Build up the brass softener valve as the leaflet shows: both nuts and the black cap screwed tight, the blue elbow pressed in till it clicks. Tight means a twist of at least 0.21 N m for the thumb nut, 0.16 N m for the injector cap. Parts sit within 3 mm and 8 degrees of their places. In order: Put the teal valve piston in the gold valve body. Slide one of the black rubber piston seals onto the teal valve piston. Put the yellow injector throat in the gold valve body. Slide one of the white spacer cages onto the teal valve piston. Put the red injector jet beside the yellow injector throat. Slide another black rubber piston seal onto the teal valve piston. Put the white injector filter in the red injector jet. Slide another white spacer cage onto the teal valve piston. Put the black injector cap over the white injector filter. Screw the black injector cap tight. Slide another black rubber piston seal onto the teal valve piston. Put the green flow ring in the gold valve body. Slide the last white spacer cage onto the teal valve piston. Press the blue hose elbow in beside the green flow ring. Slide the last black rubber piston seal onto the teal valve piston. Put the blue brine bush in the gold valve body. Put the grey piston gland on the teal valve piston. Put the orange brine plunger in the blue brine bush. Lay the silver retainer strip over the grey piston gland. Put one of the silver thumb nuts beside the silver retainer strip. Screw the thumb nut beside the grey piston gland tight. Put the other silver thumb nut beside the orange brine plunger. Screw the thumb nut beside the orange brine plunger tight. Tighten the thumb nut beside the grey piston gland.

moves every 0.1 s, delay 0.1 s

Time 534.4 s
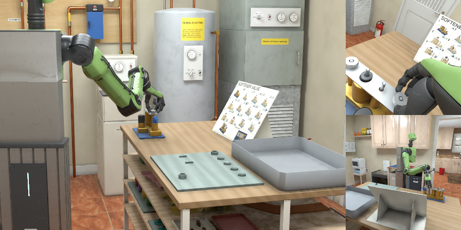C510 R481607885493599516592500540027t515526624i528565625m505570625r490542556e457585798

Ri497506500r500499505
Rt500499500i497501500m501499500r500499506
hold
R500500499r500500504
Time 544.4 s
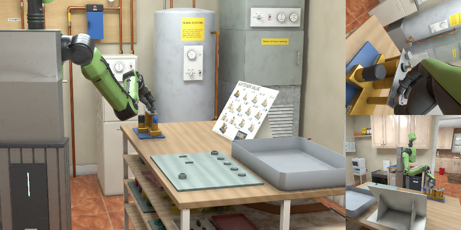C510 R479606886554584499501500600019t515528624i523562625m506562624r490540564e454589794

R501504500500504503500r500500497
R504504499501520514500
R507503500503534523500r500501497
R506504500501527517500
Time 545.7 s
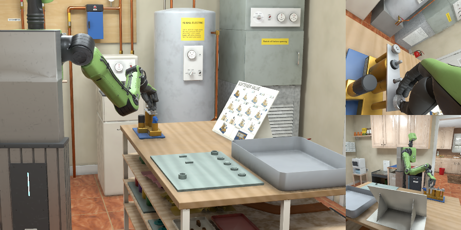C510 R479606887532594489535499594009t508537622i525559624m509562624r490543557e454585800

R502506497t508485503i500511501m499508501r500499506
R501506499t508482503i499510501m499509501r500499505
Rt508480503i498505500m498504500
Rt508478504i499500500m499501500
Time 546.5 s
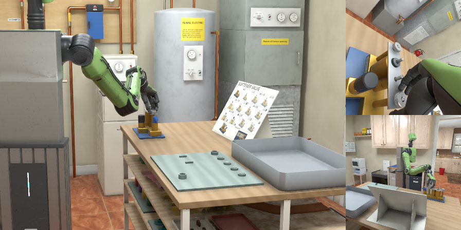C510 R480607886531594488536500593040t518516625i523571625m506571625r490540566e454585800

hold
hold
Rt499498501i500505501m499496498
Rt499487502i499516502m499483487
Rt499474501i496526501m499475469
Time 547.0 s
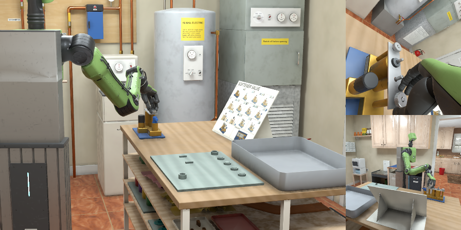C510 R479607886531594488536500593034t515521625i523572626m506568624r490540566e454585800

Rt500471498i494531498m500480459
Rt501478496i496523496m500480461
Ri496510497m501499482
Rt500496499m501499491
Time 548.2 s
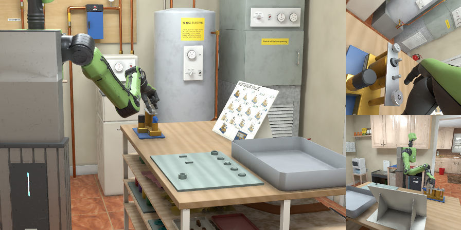C510 R481604884541591494526495596047t515505624i516590625m506544574r490540566e457587794

R508497491504487487500t500513500i500487500
R508498491504488487500t500511500i500488500
R507498490503488487500t500503500i500495500
R507497490503488487500t501517496i501482496m500500498r500500498
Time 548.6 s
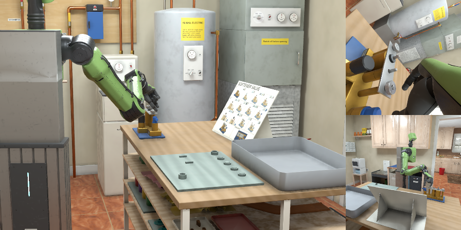C510 R485602880558581508506486599024t515520624i516573625m506544574r490540566e464588782

R506497491503488488500t500502500i499498500m499500500r500500501
R505498493502490490500t501510498i501489498m500500499r500500499
R503498495501493493500t499494502i499507502m500500501r500500501
R501499497501496496500m500500501
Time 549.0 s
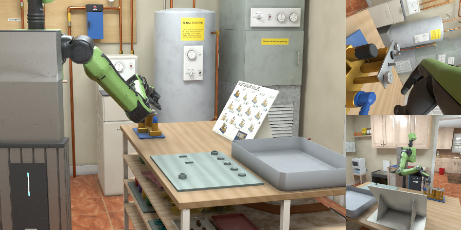C510 R488601878567571520489483598013t515527623i516566624m506543573r490540566e469587774

hold
Rt500498500
hold
B500500501
B500500511
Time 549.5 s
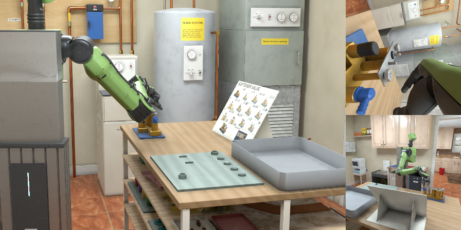C510 R488600877569569523485483597020t515523624i515571626m506543574r490540566e470586772

B500500527
R499500501 B500500541
B500500542
R499499501 B500500530
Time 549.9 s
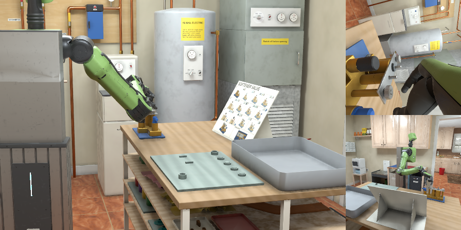C510 R476600886566569528477483596020t515522624i515571626m506543574r490540566e466586782

hold
R502500498
hold
hold
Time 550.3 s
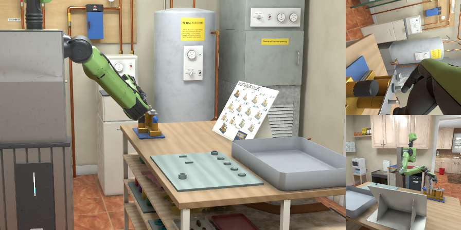C510 R471600890566569531473483595020t515522624i515571626m506543574r490540566e466586784

hold
R501501499501497498500
R503502496501494495500
R505503494501491493500
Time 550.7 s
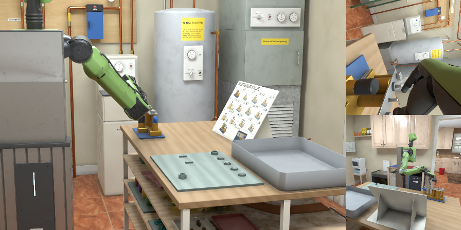C510 R471601890566567533470483594020t515522624i515571626m506543574r490540566e468585781

R506504494502489491500
R506504495502488491500
R506504495502488491500
R506504495501487491500
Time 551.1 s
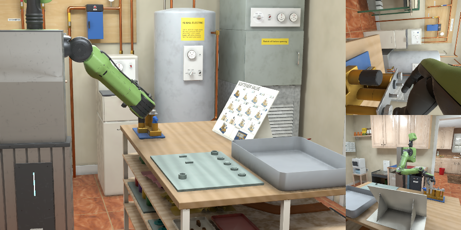C510 R474602888568559544456485589020t515522624i515571626m506543574r490540566e473582776

R506503495501487491500
R506502495501486491500
R506502496501486491500
R506502496500487491500
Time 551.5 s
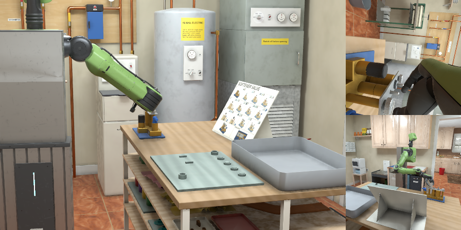C510 R476602886565548560436492576020t515522624i515571626m506543574r490540566e482571769

R506501496500488492500
R505501497500491494500
R503500498500493496500
R501500498
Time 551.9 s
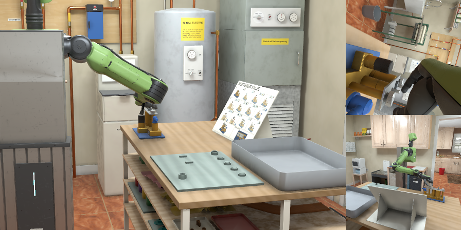C510 R478603885559541569424499565020t515522624i515571626m506543574r490540566e487565768

R500500499500499499500
hold
R500500500500500500500
hold
R501505500500500501500
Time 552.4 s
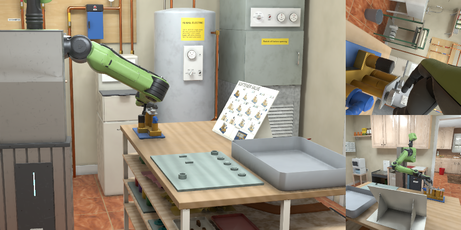C510 R479603885558541571422500563020t515522624i515571626m506543574r490540566e487564768

R501510499500500502500
R501510499500500502500
R500507500500500502500
R500505500
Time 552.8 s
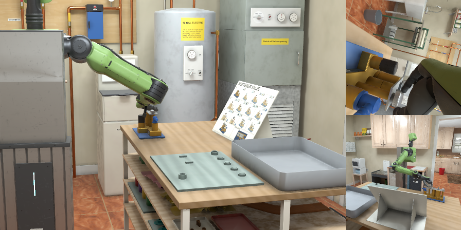C510 R479606885557542571422499563020t515522624i515571626m506543574r490540566e486566767

R500504500500500501500t500505500i500495500
R500503500
Rt500505500i500494500
Rt500499500i500494500
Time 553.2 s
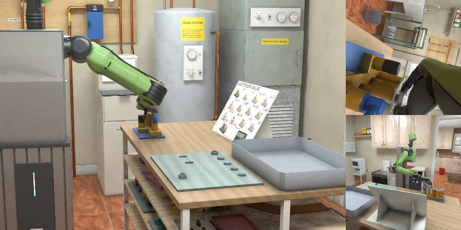C510 R479608885556542571423497563014t515526624i515567626m506543574r490540566e485568767

Rt500501500i500498500
Rt502518495i503482494m500500498r500500499
R500500500500500500500t504535486i506468485m500500497r500500497
Rt506544478i508459476m500500497
Rm500500497r500500497
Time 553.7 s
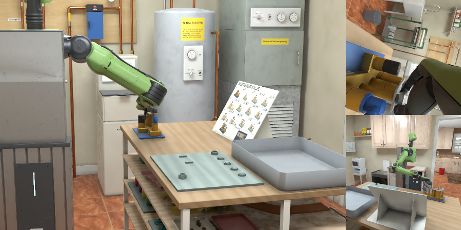C510 R479608885556542571423497563010t515528624i515564625m506544572r490540563e485568767

Ri509459476m500500497r500500497
R499500500500502501500m500500497
R498499502497515504500m500500497r500501497
R498498505494530508500
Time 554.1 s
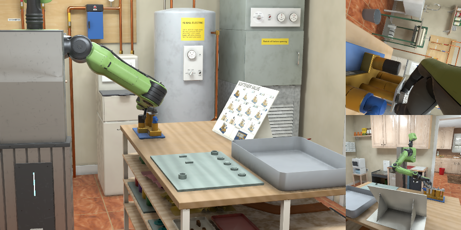C510 R479608885561545565429496570010t515530624i515565625m506544568r490540560e483571768

R498497507491538513500m500500497r500501497
R499496508489542520500
R500496506491538522500t508543478i508460478m500500497r500501498
R501496503495522513500
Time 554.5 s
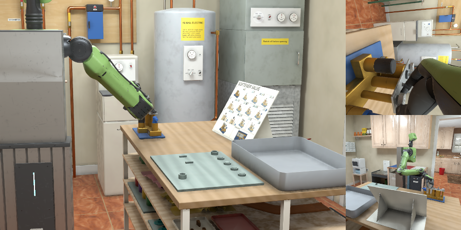C510 R479608886572565524472496596011t511527624i516562623m506544565r490541557e470584778

Rt511546477i508463481m500501498r500501499
R504499499499502500500t511545478i507465482r500501499
Rt510544478m500501499
Rt511545477i508462480
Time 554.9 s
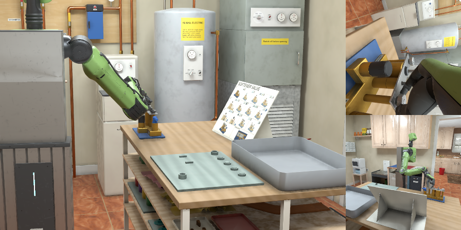C510 R478608886569571513484497599011t512528624i516562624m506545563r490543556e464586786

Rt506529489i504476490
Rt501505499i501496499
Rt496497500i500502500
Rt496496500i499503500
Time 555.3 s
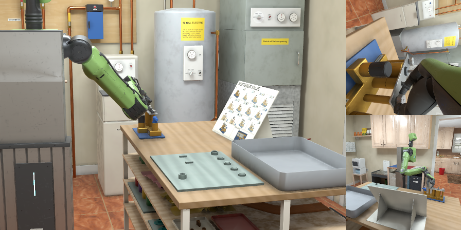C510 R478607886569571513485497599012t515527624i517564624m506545562r490543556e464586786

Rt496496500i499503500
Rt498493500i499506500m500499502r500499502
Rt501495500i499508500m500499506r500499505
Rt502498500m500500507r500497506
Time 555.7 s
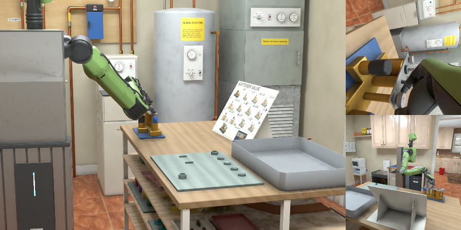C510 R479608886569571513485497599022t512520624i516571625m506544565r490542558e465586786

R499500500t502501500i499501501m500500506r500498506
Rt502502500i500498501m500500506r500499505
hold
Rr500500502
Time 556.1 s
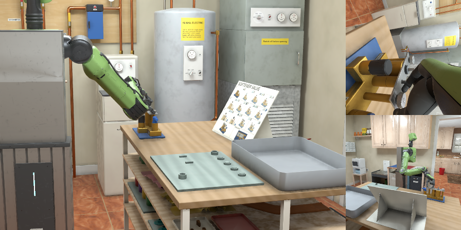C510 R479608886569571513485497599021t515522624i515572626m506544573r490540565e465586786

hold
R500500500501496497500m500500501
R500500499503487491500
R500501497504479486500
R500502496505476485500
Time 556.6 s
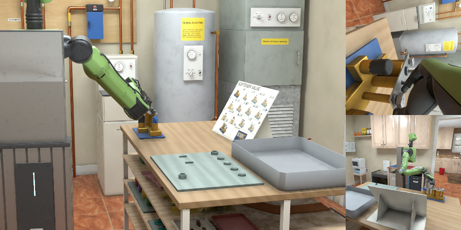C510 R479607886573565523472497596021t515522624i515571626m506544574r490540566e469585780

R500502496506475487500
R500502496507475490500
R501502496506475492500
R502502496506475494500
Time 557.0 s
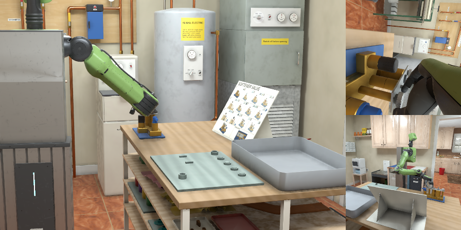C510 R479607886569548555439497579020t515522624i515571626m506544574r490540566e480575769

R502502496504478496500t500505500i500494500
R501500498502488498500
Ri500494500
Rt500504500i500494500
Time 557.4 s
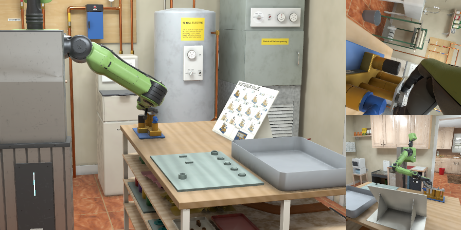C510 R479608885555541572421497562014t515526624i515567626m506544574r490540566e485568767

R499500500500500500500t500505499i500494498
Rt502522493i503478492m500500498r500501498
Rt504538484i507464482m500500497r500500497
Rt506543478i509459476m500500497
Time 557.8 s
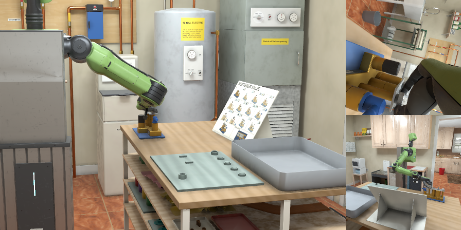C510 R479608885555541572421497562012t515527624i515564625m506544573r490541564e485568767

Rt506542479i509460477m500500497r500500497
Rt506543478i509459476m500500497r500500497
R499499501499506501500m500500497
R498499503496520505500m500500497r500501497
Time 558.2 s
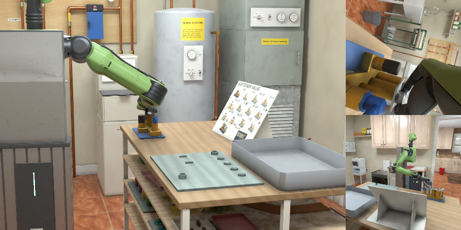C510 R479608885556541572422497562010t515529624i515564625m507544569r490540561e484569767

R497498505493533509500
R496496506490540515500i509458476m500500497r500501497
R497495507489544522500
R495494505492534520500m500500497r500501498
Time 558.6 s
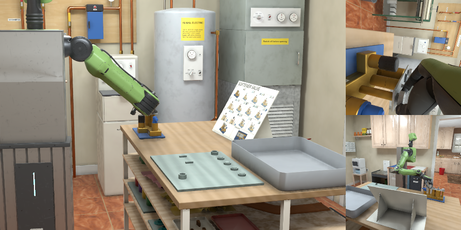C510 R480608886573559534461496592008t511530623i515563625m507544566r490542557e469584780

R493494501496516510500
R493495499
R493496499t511540479m500501499r500501500
R492496499t510539481i508462479
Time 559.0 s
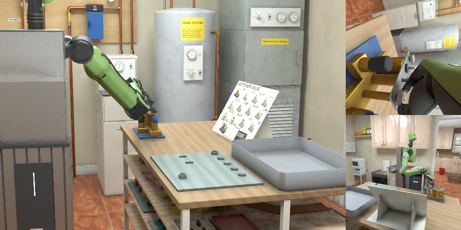C510 R481608886570570515483497598007t509531623i515562624m507544564r490542556e465586785

Rt505520494i504480493
Rt501500500i500501500m500499501r500499500
R493496499t501499500i500502500
Rt500499499i499503499
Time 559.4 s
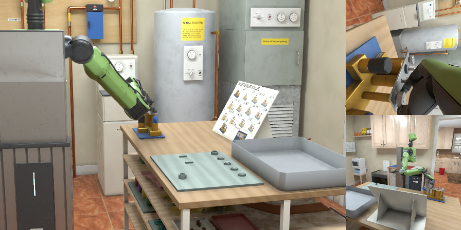C510 R480608887570570515482497598012t509527624i516563625m507544564r490543556e465586785

R498498499t501500499i500503500
Rt503496499i500507500m500500503r500499503
Rt505496500m500500506r500499505
Rt506497501i499503501m499500506r500498506
